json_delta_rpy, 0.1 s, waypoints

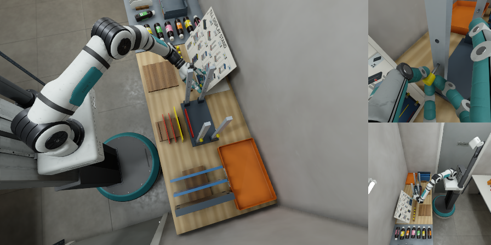R 677 198 147, 54 -73 -42, -61 1 -80, 9, tips 0 -13 146, 91 -30 145, 7 10 146, -7 10 146, -88 -29 145. Base. Camera 423 -254 1026, 11 29 -95, 96 -27 3

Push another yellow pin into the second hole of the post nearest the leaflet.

{"arm": {"position": {"x": 0.7, "y": -16.6, "z": -1.3}, "rotation": {"roll": 0.1, "pitch": -0.3, "yaw": -0.1}, "thumb": {"thumb_x": 0.0, "thumb_y": 27.1, "thumb_z": -19.6}, "index": {"index_x": -0.1, "index_y": -0.1, "index_z": 0.1}, "middle": {"middle_x": -11.1, "middle_y": -22.8, "middle_z": -16.3}, "ring": {"ring_x": 13.5, "ring_y": -19.6, "ring_z": -16.4}, "little": {"little_x": -0.9, "little_y": 0.0, "little_z": 0.0}}, "base": {"forward": 0.0, "left": -0.2, "turn_left": 0.0}}
